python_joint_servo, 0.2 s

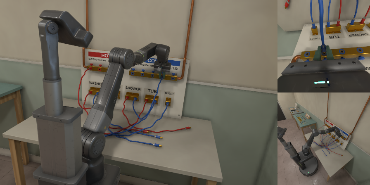R joints 17 41 38 9 73 -17, 738 -236 1143, 48 0 -88, 0 100 0, 16. Torso joints 397. Base. Camera -701 -380 1531, 92 19 -34, 23 -97 6
arm.servo_j([0.288, 0.723, 0.662, 0.149, 1.272, -0.301])
arm.gripper.move(0.016)
torso.move(0.397)
base.move(0.000, 0.000, 0.000)

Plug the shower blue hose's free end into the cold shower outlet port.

arm.servo_j([0.286, 0.738, 0.638, 0.145, 1.284, -0.297])
arm.gripper.move(0.000)
